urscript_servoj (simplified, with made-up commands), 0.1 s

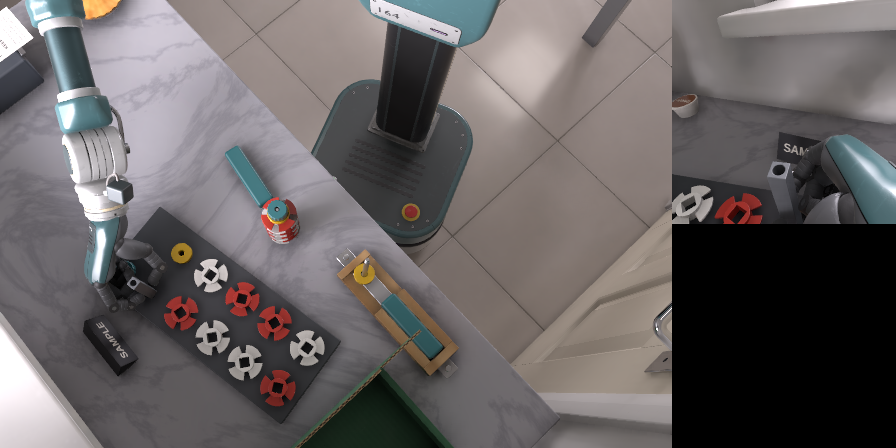R joints 91 68 -112 104 -122 16 -90, 593 -197 35, 18 69 -71, 97 -26 -1, 8, tips 18 29 106, 18 61 108, 6 43 74, -10 40 66, -22 39 59. Torso joints 637. Camera 609 119 981, -23 -11 -97, -40 92 -1
servoj([1.5797, 1.1940, -1.9544, 1.8213, -2.1314, 0.2714, -1.5745])
rq_move(233)
set_thumb([0.018, 0.029, 0.106])
set_index([0.018, 0.061, 0.108])
set_middle([0.006, 0.043, 0.074])
set_ring([-0.010, 0.040, 0.066])
set_little([-0.022, 0.039, 0.059])
set_torso([0.637])

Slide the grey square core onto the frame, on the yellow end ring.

rq_move(247)
set_thumb([0.018, 0.033, 0.106])
set_index([0.019, 0.056, 0.108])
set_middle([0.006, 0.044, 0.074])
set_little([-0.021, 0.039, 0.059])
